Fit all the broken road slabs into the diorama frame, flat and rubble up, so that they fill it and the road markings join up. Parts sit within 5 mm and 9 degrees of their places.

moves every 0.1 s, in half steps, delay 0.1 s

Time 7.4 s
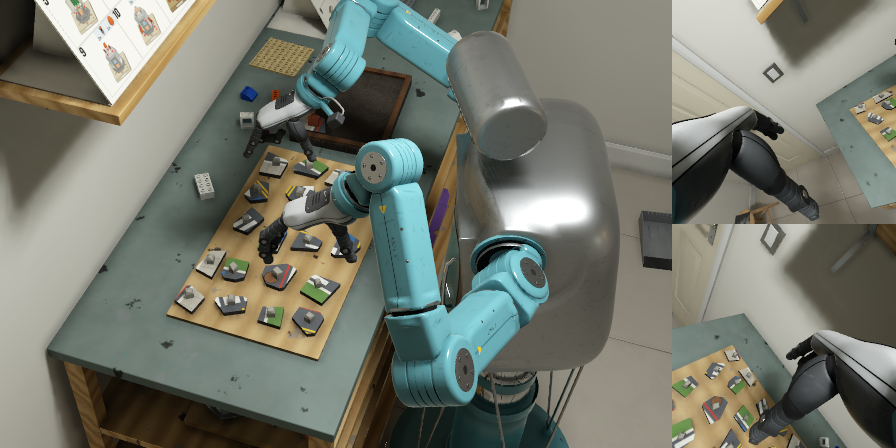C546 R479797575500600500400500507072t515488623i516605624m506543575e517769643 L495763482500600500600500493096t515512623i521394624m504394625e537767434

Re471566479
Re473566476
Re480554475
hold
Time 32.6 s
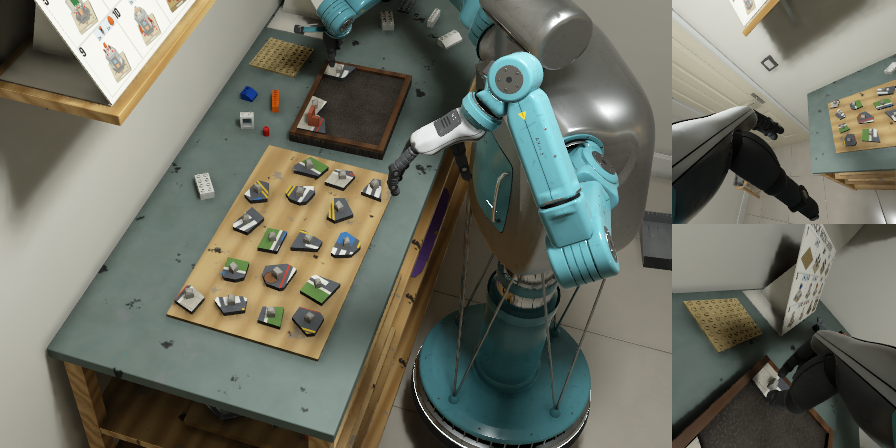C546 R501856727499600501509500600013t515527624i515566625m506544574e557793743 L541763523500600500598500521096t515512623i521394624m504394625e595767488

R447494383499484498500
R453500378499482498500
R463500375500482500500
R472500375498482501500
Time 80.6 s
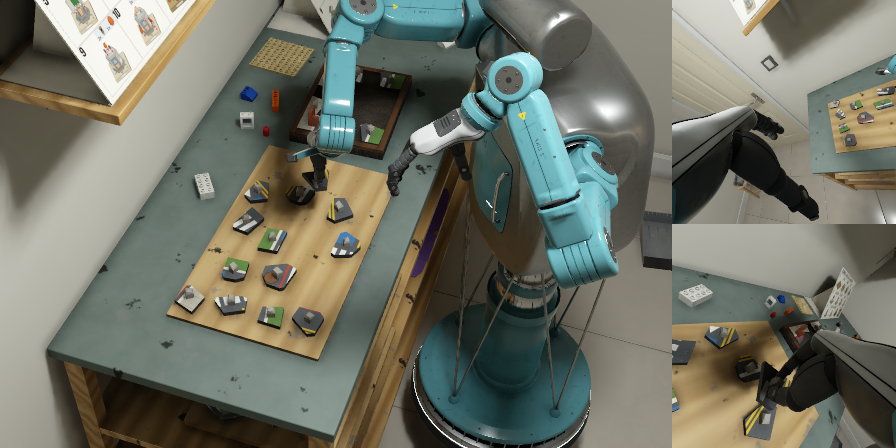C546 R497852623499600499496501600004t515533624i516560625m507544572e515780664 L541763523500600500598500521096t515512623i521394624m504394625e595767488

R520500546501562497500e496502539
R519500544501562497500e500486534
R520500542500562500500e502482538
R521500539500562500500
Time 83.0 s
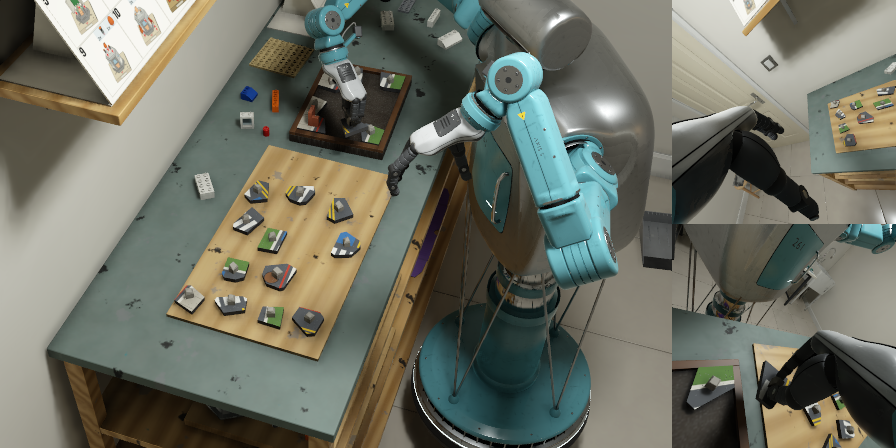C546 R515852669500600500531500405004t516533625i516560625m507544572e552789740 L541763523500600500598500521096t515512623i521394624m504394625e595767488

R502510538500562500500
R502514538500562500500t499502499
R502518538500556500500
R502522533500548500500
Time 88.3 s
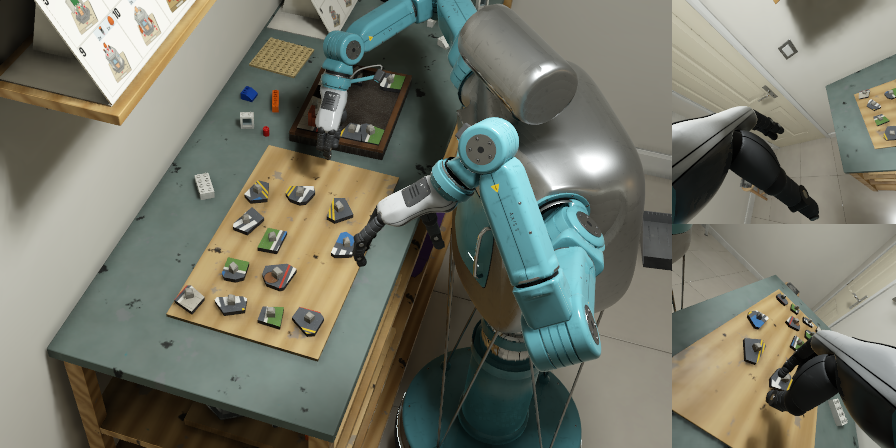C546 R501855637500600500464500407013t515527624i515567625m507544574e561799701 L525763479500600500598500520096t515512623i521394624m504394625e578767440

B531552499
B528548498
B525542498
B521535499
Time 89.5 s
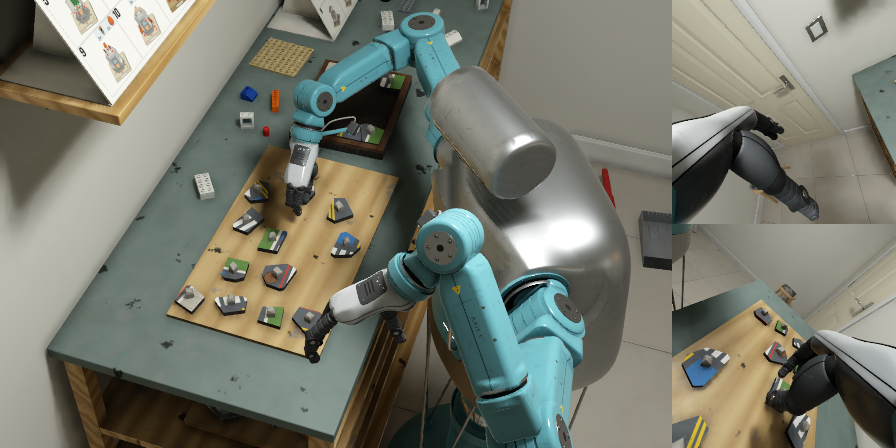C546 R488855600500600500464500407013t515527624i515567625m507544574e550799667 L511763442500600500598500519096t515512623i521394624m504394625e565767407

hold
R499502498500490500500
R495504496500478500500
R492506493500464500500
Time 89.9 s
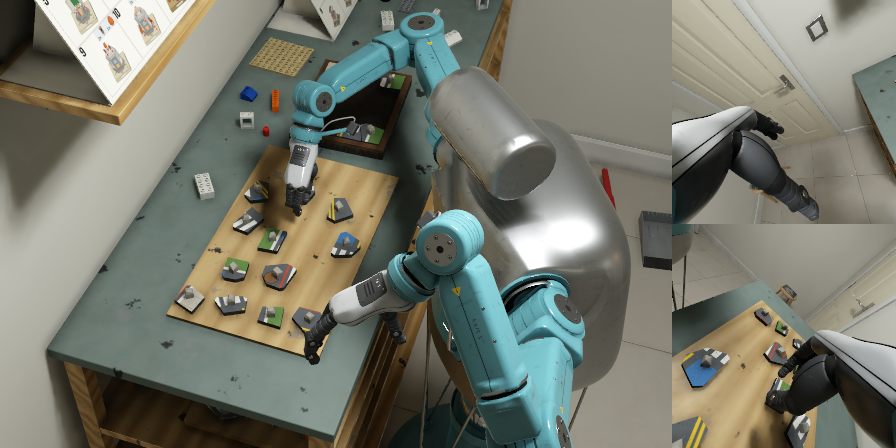C546 R488855600500600500468500405013t515527624i515567625m507544574e548799667 L511763442500600500598500519096t515512623i521394624m504394625e565767407

R491508491500452500500
R491510491500444500500
R491510491500440500500
R489510492500438500500
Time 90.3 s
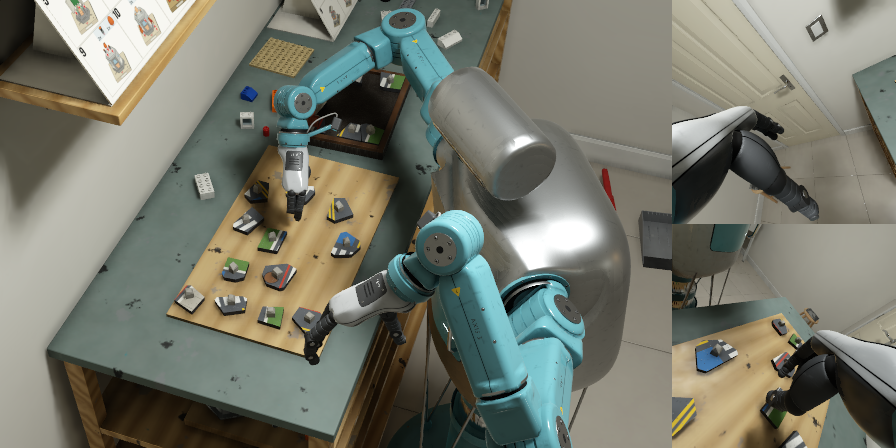C546 R486857598501600500504500400013t515527624i515567625m507544574e535795663 L511763442500600500598500519096t515512623i521394624m504394625e565767406

R487510493500438500500
R488510495501440502500
R489510497501440502500e437482463
R487510498500440500500
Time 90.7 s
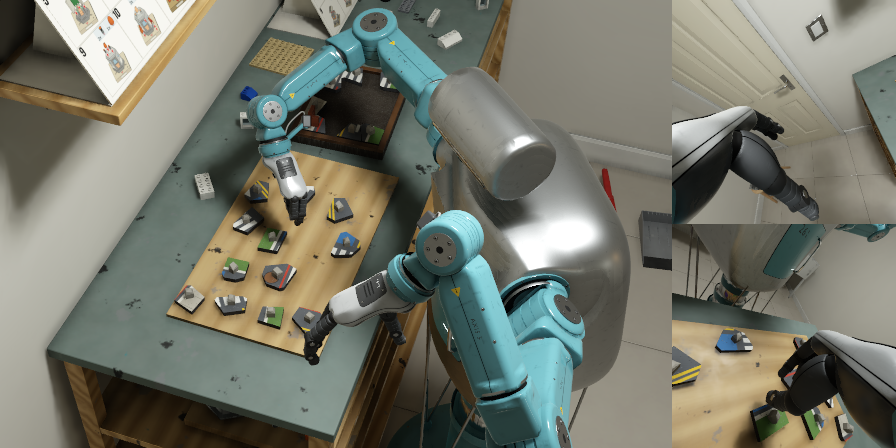C546 R484860597500600500553500415013t515527624i515567625m507544574e521791656 L511763442500600500598500519096t515512623i521394624m504394625e565767406

R485508497500440500500
R485510497500440500500
R485510497501440502500
R483510498501440502500
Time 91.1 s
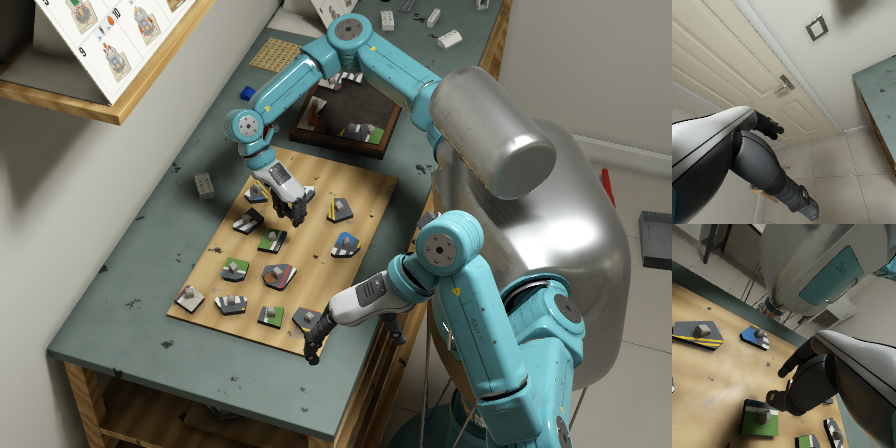C546 R481861596500600499582499442013t515527624i515567625m507544574e509790647 L511763442500600500598500519096t515512623i521394624m504394625e565767406

R481510499501438502500
R479510500502440499500e458496450
R479510500502440499500e463494452
R478508498501446502500
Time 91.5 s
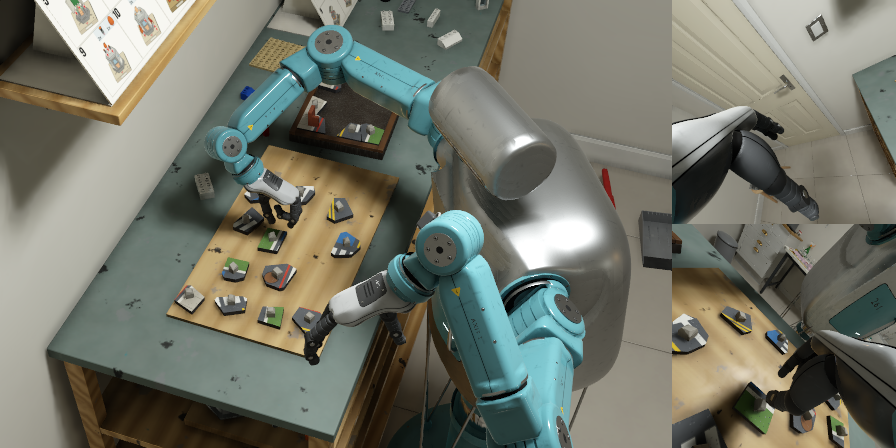C546 R477863596501600500599499484013t515527624i515567625m507544574e500790637 L511763442500600500598500519096t515512623i521394624m504394625e565767406

R483508498501452502500
R486506499500464500500
R490504498500476500500
R496502500500488500500
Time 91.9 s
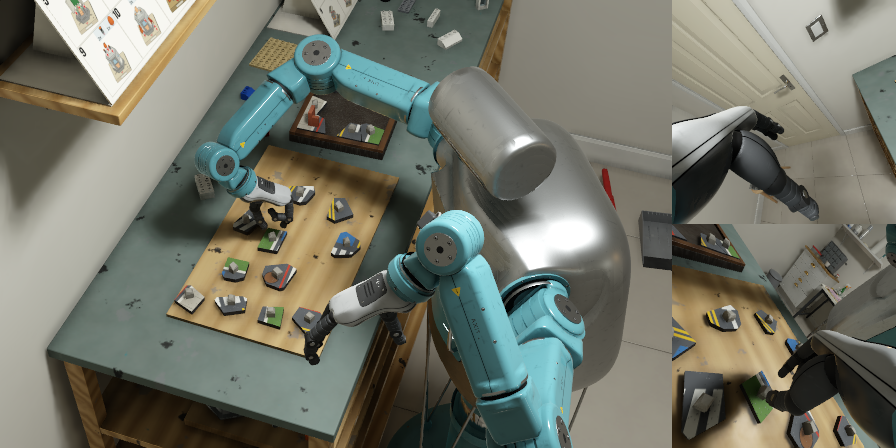C546 R473865596500600500598500517013t515527624i515567625m507544574e496790631 L511763442500600500598500519096t515512623i521394624m504394625e565767406

hold
R500500500
hold
R500502500
R499514498501500502500
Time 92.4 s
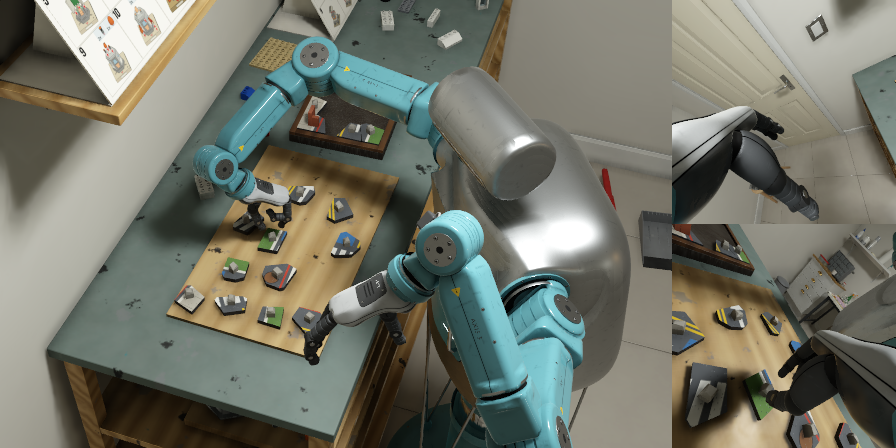C546 R473865596500600500598500519013t515527624i515567625m507544574e496790631 L511763442500600500598500519096t515512623i521394624m504394625e565767406

R499528498t500501500i500499500
R500530500
R500526500t500502500i500497500
R500518500
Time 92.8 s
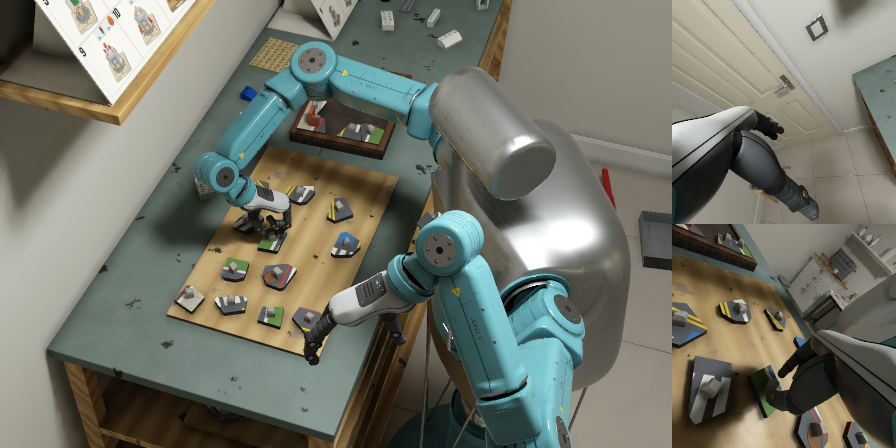C546 R473871596500600500598500519012t515528624i515565626m507544574e495793629 L511763442500600500598500519096t515512623i521394624m504394625e565767406

R500512500m500500499
Rt500504500i500495500m499500500
Ri501495500
Rt500504500i501494500m500500501
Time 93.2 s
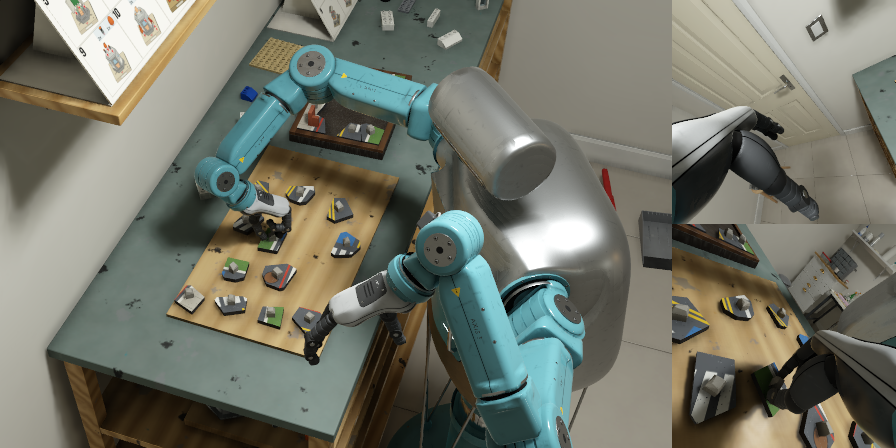C546 R473872596500600500598500519005t515531624i516560626m506543574e495794629 L511763442500600500598500519096t515512623i521394624m504394625e565767406

Rt500504500i501494500
Rt500501500i500498499
R500496500m500500499
R500478500m500500498
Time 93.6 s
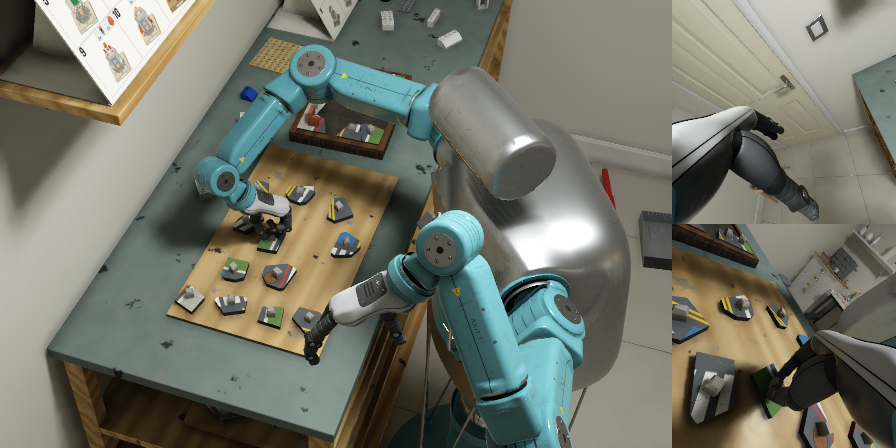C546 R473872596500600500598500519005t515531625i516559625m506544574e495794629 L511763442500600500598500519096t515512623i521394624m504394625e565767406

R502454504500502500500
R507426517500514500500m500500498
R513412534500526500500e535458549
R522428554500542500500
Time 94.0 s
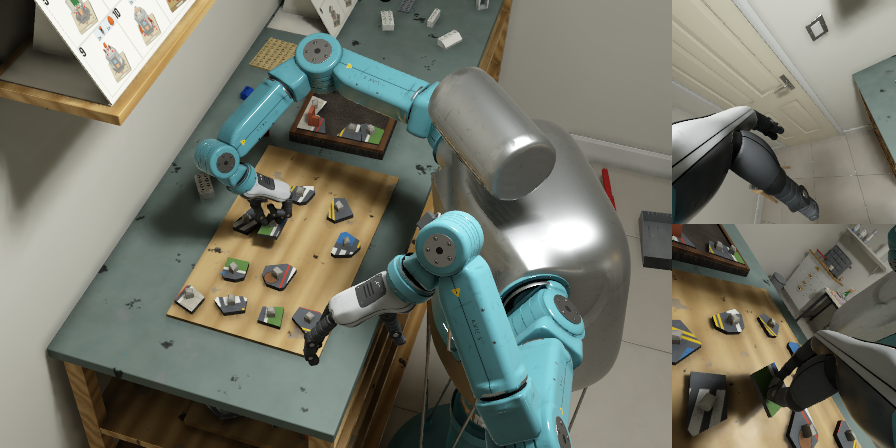C546 R474858599499600500600501509005t515531625i516559625m506544572e500787636 L511763442500600500598500519096t515512623i521394624m504394625e565767406

R529454571500556500500
R531480579499562498500
R532494581499562498500
R532500581499562498500
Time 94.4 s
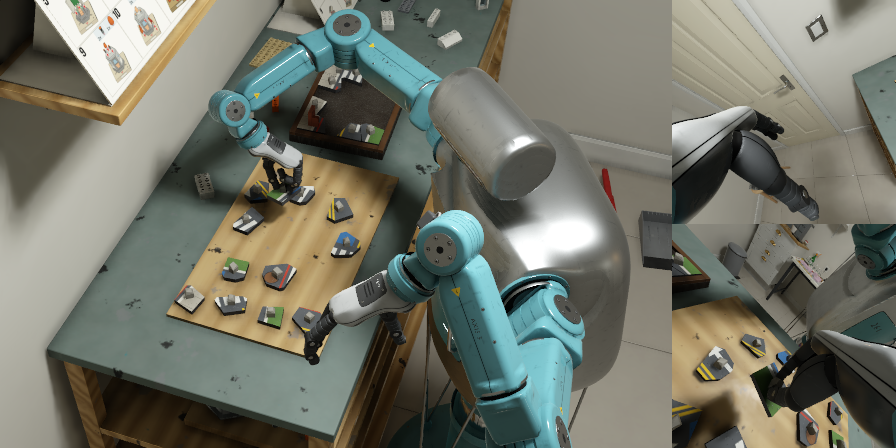C546 R481852615499600500594501466005t515531625i516559625m506544572e515788652 L511763442500600500598500519096t515512623i521394624m504394625e565767407

R534500581500562500500
R534502581502562499500
R534500581502562499500
R535500583500562500500
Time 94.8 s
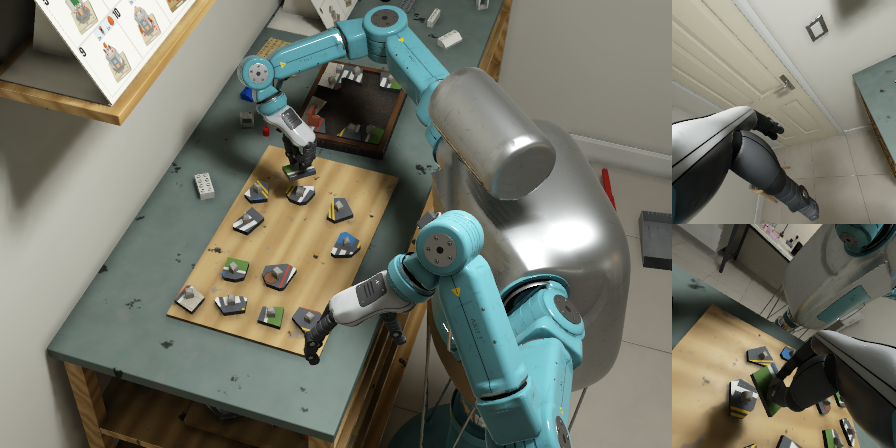C546 R489852635499600500564501423005t515531625i516559625m506544572e535794664 L511763442500600500598500519096t515512623i521394624m504394625e565767407

R537500582500562500500t500502499
R538500584500562500500
R538500584500560500500e583540508
R540500583501560497500
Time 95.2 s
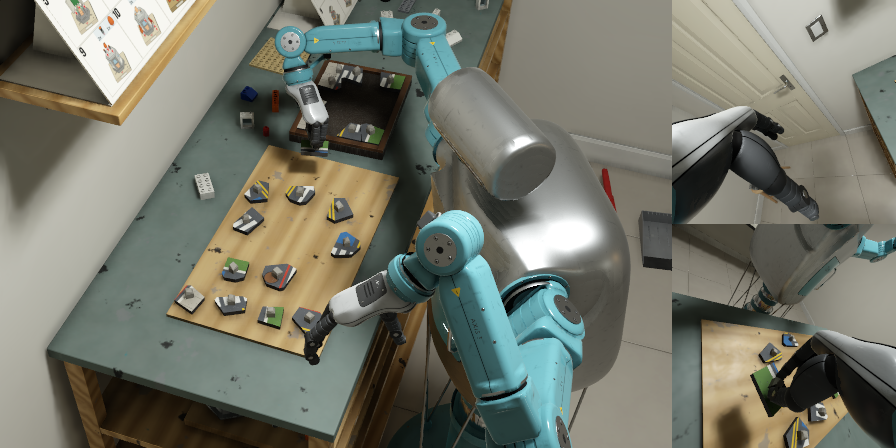C546 R496852651499600500529500404005t515532624i516559625m506544572e555802667 L511763442500600500598500519096t515512623i521394624m504394625e565767406

R541502582499562498500
R543502586500562500500
R545500585502560499500e563524491
R547500584502560499500e558520490
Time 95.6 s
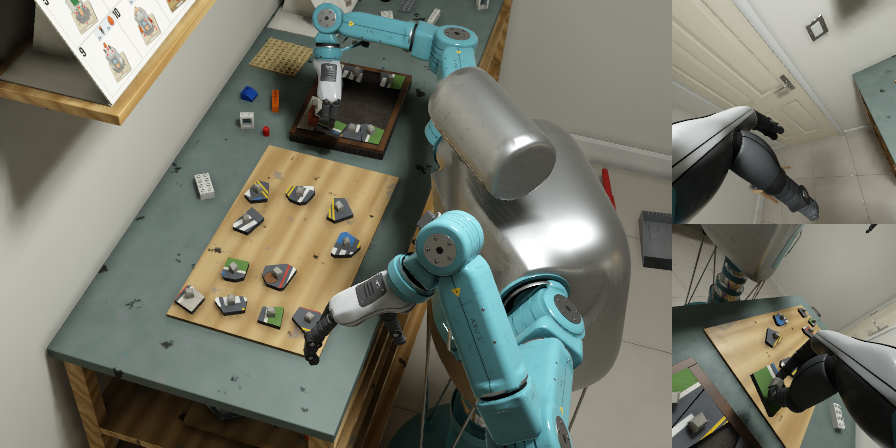C546 R506852669500600500483500402005t515532624i516559625m506544572e570808666 L511763442500600500598500519096t515512623i521394624m504394625e565767406

R548500586502560499500e554516487
R551500584500562500500e552512486
R553500583500562500500e545510487
R556500584502560499500
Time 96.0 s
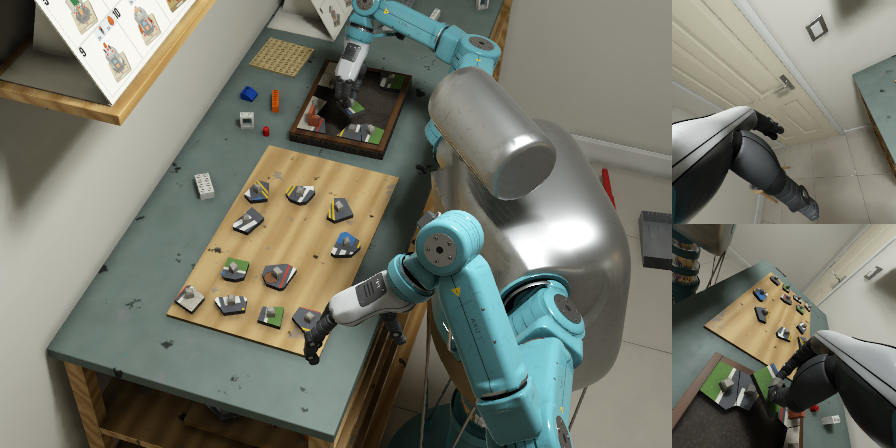C546 R519852689500600499436499423005t515532624i516559625m506544572e581811664 L511763442500600500598500519096t515512623i521394624m504394625e565767406

R558500583502560499500
R558502580502560499500
R560506579503560501500e532506488
R556518572503554501500
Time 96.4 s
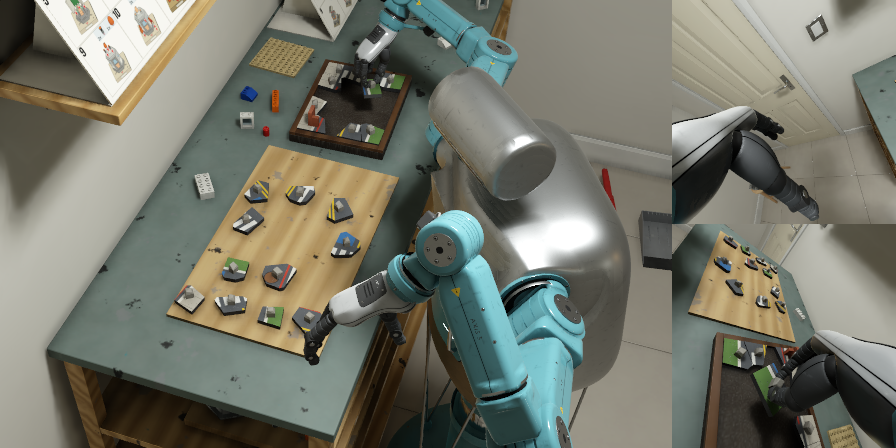C546 R531853707500600500409500459005t515532624i516559625m506544572e588811661 L511763442500600500598500519096t515512623i521394624m504394625e565767406

R550528560500546500500
R535534540500532500500
R518534522502518499500
R506522508502508499500
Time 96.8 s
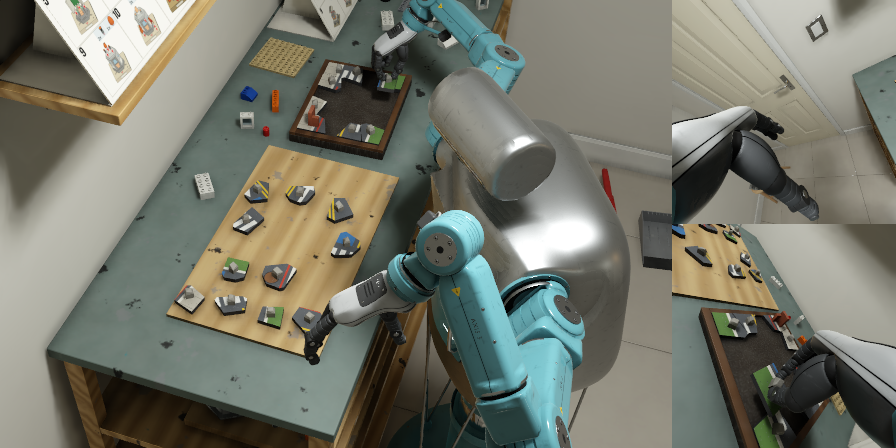C546 R538860714500600500402500478005t515532624i516559625m506544572e590813660 L511763442500600500598500519096t515512623i521394624m504394625e565767407

R501508502
hold
hold
R499518498501500497500
R496534497502502495500
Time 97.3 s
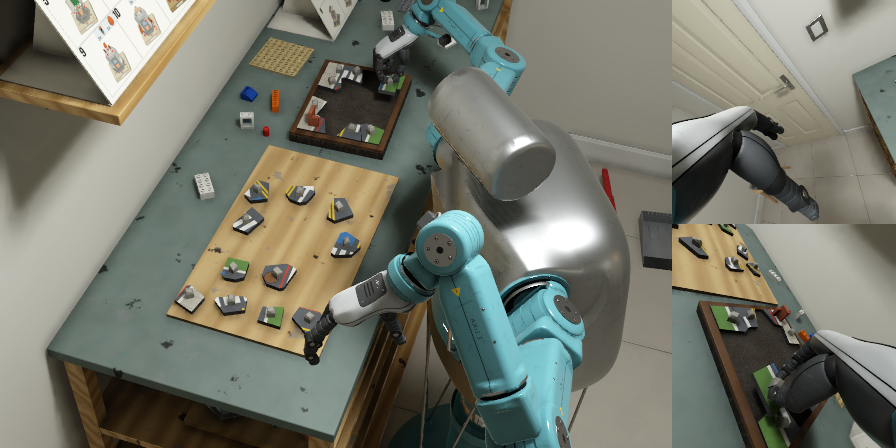C546 R538860714500600500402500479005t515532624i516559625m506544572e591814659 L511763442500600500598500519096t515512623i521394624m504394625e565767407

R497532499
R500522500
R500516500
R500512500
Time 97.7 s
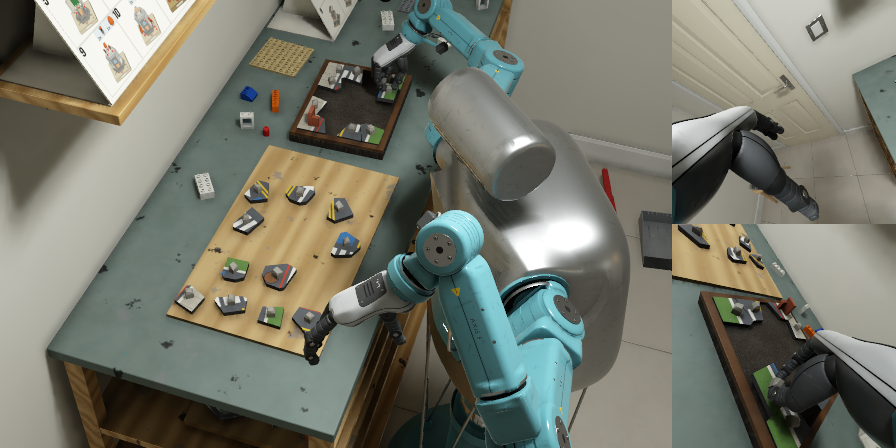C546 R538867714502600500402502479005t515532624i516559625m506544572e590815659 L511763442500600500598500519096t515512623i521394624m504394625e565767407

R501510502
R504510503
R503508501
hold
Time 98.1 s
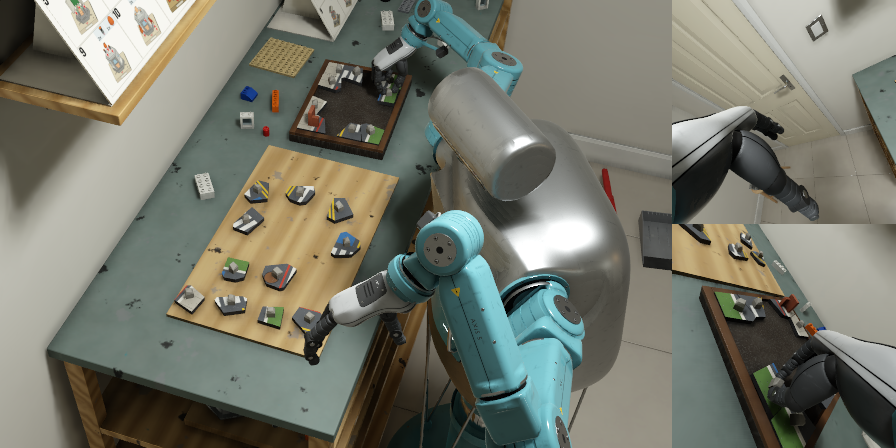C546 R538869714502600501402502479005t515532624i516559625m506544572e590816659 L511763442500600500598500519096t515512623i521394624m504394625e565767407

R500502500
hold
hold
hold
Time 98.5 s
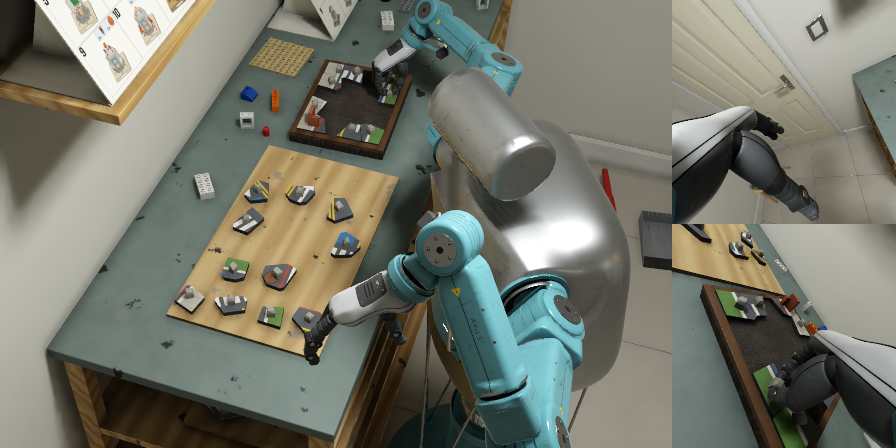C546 R538869714502600501402502479005t515532624i516559625m506544572e590816659 L511763442500600500598500519096t515512623i521394624m504394625e565767407

Rt500501500
Rt500499500i500499500
Ri500501500
Rt500498500i500502500
Rt500498500i500503500
hold
Rt500499500i499503500m500500501
Rt500501500i499503500m500500502
R500488500t500498500i499505500
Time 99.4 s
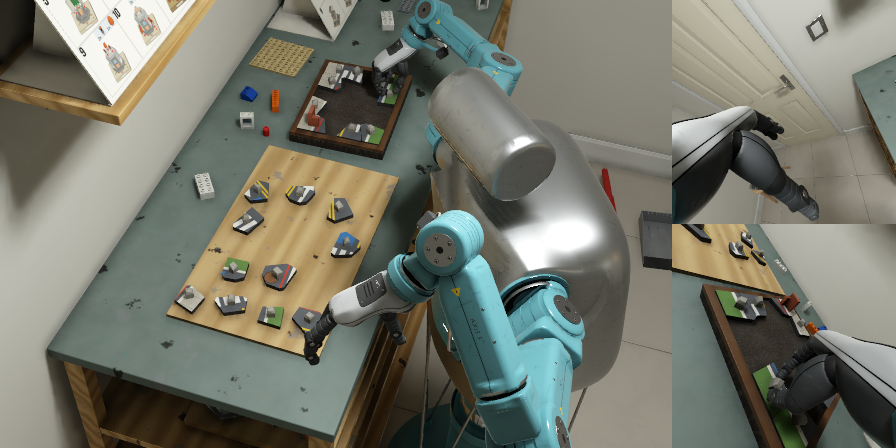C546 R538869714502600501402502479009t515529624i516562625m506544572e590816659 L511763442500600500598500519096t515512623i521394624m504394625e565767407

R500468500e505494497
R490448485500492500500m500500501
R470436461500478500500
R450444436500464500500
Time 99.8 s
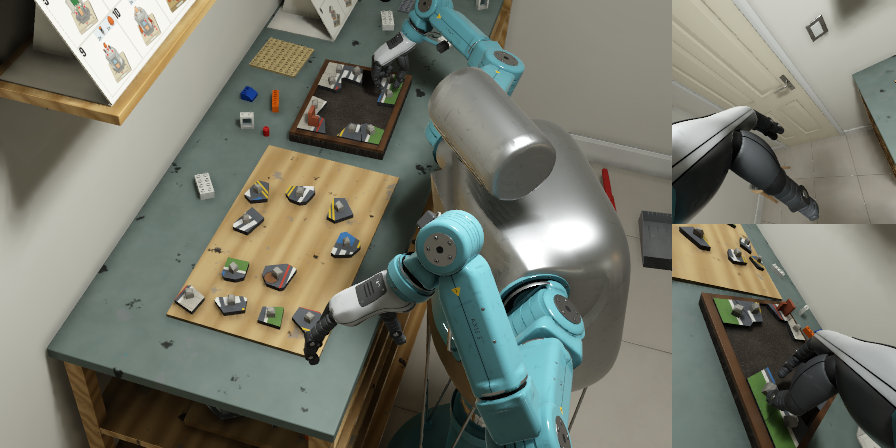C546 R535859710502600501404502472013t515527624i515566625m507544574e591813659 L511763442500600500598500519096t515512623i521394624m504394625e565767407

R437468416500454500500
R434490406500448500500e483506507
R434498401498446501500e477508508
R437500398498446501500e475504509
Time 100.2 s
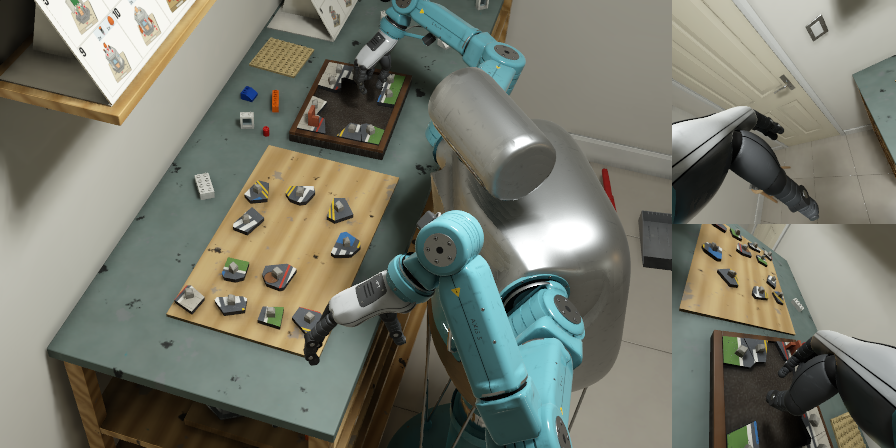C546 R522855691502600503420503440013t515527624i515567625m507544574e589813660 L511763442500600500598500519096t515512623i521394624m504394625e565767406

R438500397498446501500e465506512
R440502396498446501500e457504514
R442502395498448501500e454496515
R445500393497448499500e449492516
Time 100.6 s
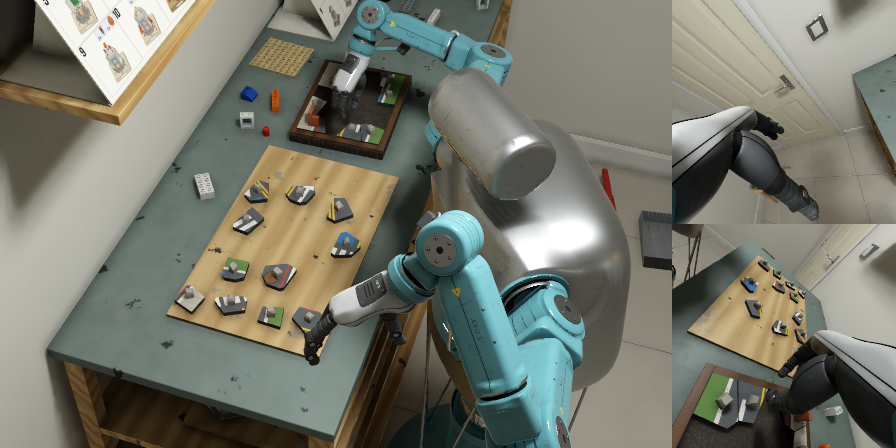C546 R508855669501600503450503414013t515527624i515567625m507544574e581813663 L511763442500600500598500519096t515512623i521394624m504394625e565767406

R449500391497446499500
R451500390498446501500
R453500389498448501500
R456500387498448501500e417470510
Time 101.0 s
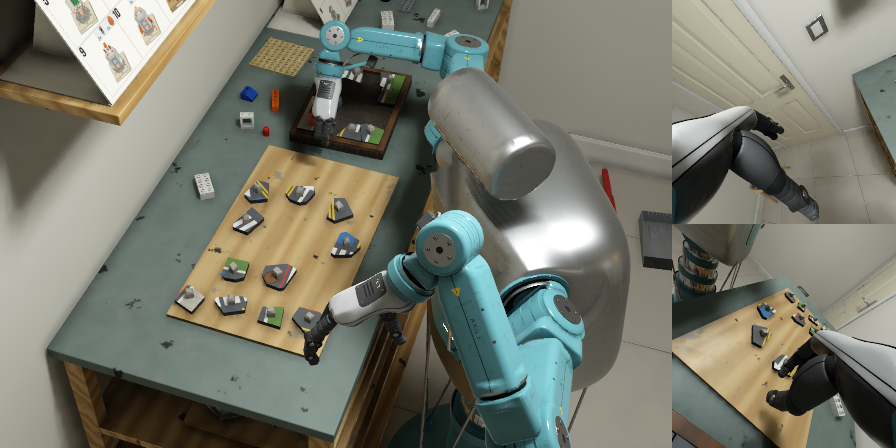C546 R498855645500600503487503401013t515527624i515567625m507544574e567808667 L511763442500600500598500519096t515512623i521394624m504394625e565767407

R459500388498448501500e407468504
R460500390498448501500
R462500386497446499500
R466500385497446499500
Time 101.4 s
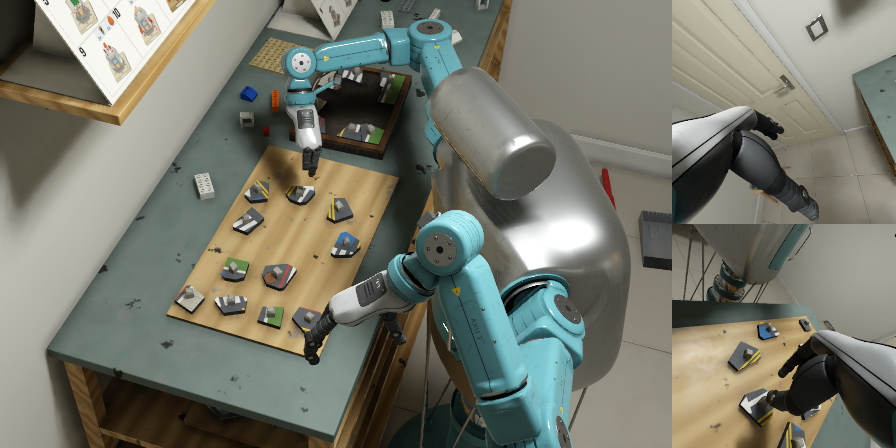C546 R489855621500600502527502404013t515527624i515567625m507544574e544798666 L511763442500600500598500519096t515512623i521394624m504394625e565767407

R467500386498446501500
R469500385498446501500
R470500384497446499500
R473500385497446499500
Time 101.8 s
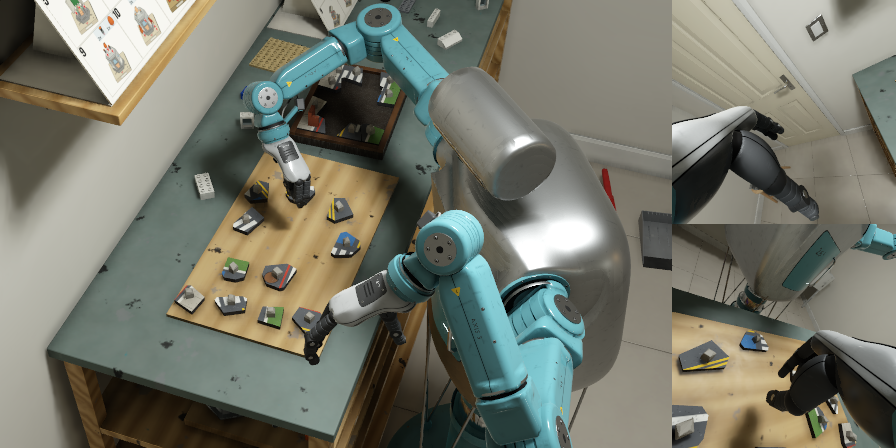C546 R482855597500600501563501422013t515527624i515567625m507544574e517787654 L511763442500600500598500519096t515512623i521394624m504394625e565767407

R477500385498446501500
R478500387498446501500
R480500386498446501500
R483500387498446501500
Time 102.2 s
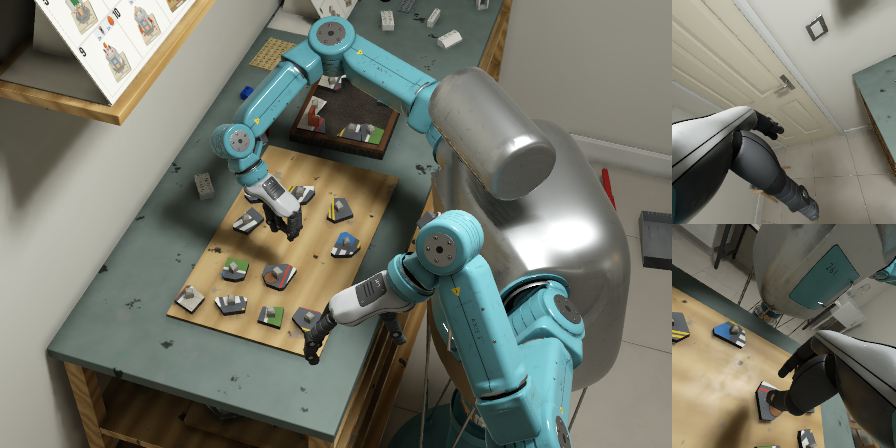C546 R478855575500600501586500450013t515527624i515567625m507544574e496785631 L511763442500600500598500519096t515512623i521394624m504394625e565767407

R486502388498444501500
R488512396498448501500
R491532410500454500500
R495542435500466500500
